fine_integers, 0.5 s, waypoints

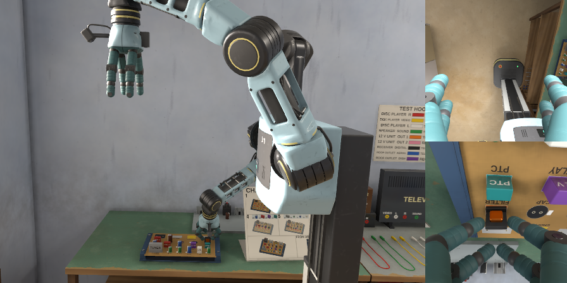R 248 -449 63, 2 -51 -86, 100 3 0, 26, tips 18 -21 130, 19 21 131, -19 8 126, -19 -9 126. L 460 181 680, 0 0 -100, 0 -100 0, 112, tips 19 66 131, 19 -66 131, -19 -66 131, -19 66 131. Base. Camera 308 956 702, -5 -98 -17, -100 4 3
24816,-44890,6311,18853,19468,-5192,2612,1794,-2095,12956,1857,2137,13059,-1857,793,12633,-1857,-908,12623,46030,18096,67967,-31405,-14,35,11170,1857,6609,13105,1857,-6607,13105,-1857,-6607,13105,-1857,6613,13102,0,0,0

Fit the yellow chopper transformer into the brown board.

26799,-47276,13123,18894,19422,-5215,3817,1794,-2684,13063,1857,2720,13057,-1857,2667,13032,-1857,-2693,13019,46029,18086,67962,-31406,-16,28,11170,1857,6609,13105,1857,-6607,13105,-1857,-6607,13105,-1857,6613,13102,-12,-3,-1
